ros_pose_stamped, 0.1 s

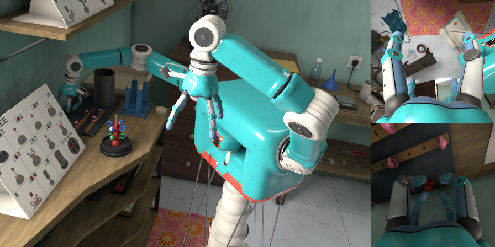R 518 -610 909, 13 -10 -99, 95 -26 15, 38, tips 0 -26 123, 25 0 123, 0 26 123, -25 0 123. L 413 204 1260, 0 0 -100, 0 -100 0, 126, tips 0 73 123, 73 0 123, 0 -73 123, -73 0 123. Base. Camera 864 817 1679, -49 -72 -49, -85 51 10
right_pose: {position: {x: 0.5176, y: -0.6104, z: 0.9090}, orientation: {x: 0.792, y: 0.605, z: 0.024, w: 0.079}}
right_gripper: {position: 0.0382}
right_thumb: {thumb_x: 0.0000, thumb_y: -0.0258, thumb_z: 0.1230}
right_index: {index_x: 0.0253, index_y: 0.0000, index_z: 0.1227}
right_middle: {middle_x: 0.0000, middle_y: 0.0258, middle_z: 0.1233}
right_ring: {ring_x: -0.0253, ring_y: 0.0000, ring_z: 0.1232}
left_pose: {position: {x: 0.4128, y: 0.2035, z: 1.2603}, orientation: {x: 1.000, y: -0.001, z: -0.001, w: 0.002}}
left_gripper: {position: 0.1261}
left_thumb: {thumb_x: 0.0000, thumb_y: 0.0727, thumb_z: 0.1231}
left_index: {index_x: 0.0728, index_y: 0.0000, index_z: 0.1231}
left_middle: {middle_x: 0.0000, middle_y: -0.0728, middle_z: 0.1231}
left_ring: {ring_x: -0.0728, ring_y: 0.0000, ring_z: 0.1231}
base: {forward: 0.0000, left: 0.0000, turn_left: 0.000}

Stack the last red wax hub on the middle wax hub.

right_pose: {position: {x: 0.5286, y: -0.6467, z: 0.8986}, orientation: {x: 0.839, y: 0.533, z: 0.055, w: 0.094}}
right_gripper: {position: 0.0383}
right_thumb: {thumb_x: 0.0000, thumb_y: -0.0253, thumb_z: 0.1230}
right_index: {index_x: 0.0254, index_y: 0.0000, index_z: 0.1227}
right_middle: {middle_x: 0.0000, middle_y: 0.0259, middle_z: 0.1233}
right_ring: {ring_x: -0.0254, ring_y: 0.0000, ring_z: 0.1232}
left_pose: {position: {x: 0.4128, y: 0.2038, z: 1.2602}, orientation: {x: 1.000, y: -0.001, z: -0.001, w: 0.001}}
